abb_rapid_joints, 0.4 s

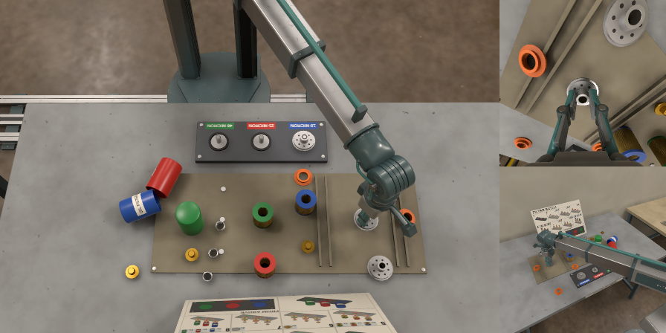R joints -31 85 200 180 0 -85 -9, 770 427 26, 0 0 -100, 64 -77 0, 21. Torso joints 698. Base. Camera 1167 167 1167, -42 -2 -91, 0 100 -2
MoveAbsJ [-30.7,84.7,200.5,180.0,-0.1,-84.6,-9.2], vmax, fine, tool0;
g_MoveTo 20.7;
Set_torso [697.6];
Set_base [0.0,0.0,0.0];

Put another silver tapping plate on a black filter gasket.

MoveAbsJ [-30.2,87.1,188.8,168.6,-0.1,-87.0,-9.7], vmax, fine, tool0;
g_MoveTo 14.9;
